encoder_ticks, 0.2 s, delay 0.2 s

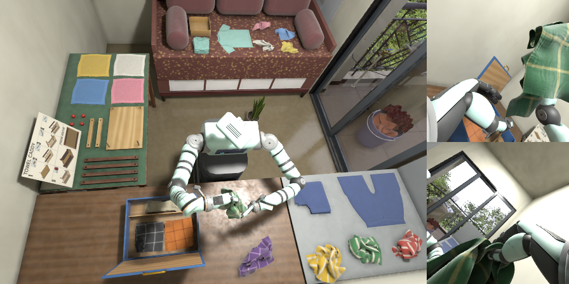R joints 107 45 -11 64 153 -101 7, 503 -84 597, -2 71 -71, -2 71 71, 0, tips 13 30 106, 18 42 105, 3 42 106. L joints 72 49 -44 111 117 -20 66, 484 -55 347, -44 -90 7, -90 44 -1, 41, tips 13 -12 105, 17 -66 106, 3 -66 105. Torso joints 164. Base. Camera 718 -289 1580, -44 13 -89, 10 99 9
3265,2558,1921,2776,3783,896,2126,0,13,30,106,18,42,105,3,42,106,2864,2606,1546,3309,3374,1824,2801,41,13,-12,105,17,-66,106,3,-66,105,164,0,0,2048

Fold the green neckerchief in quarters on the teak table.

3266,2558,1921,2776,3783,897,2126,0,15,53,97,16,28,99,4,33,102,2970,2625,1412,3328,3244,1956,2913,41,13,-13,104,18,-66,105,4,-67,105,164,0,0,2048
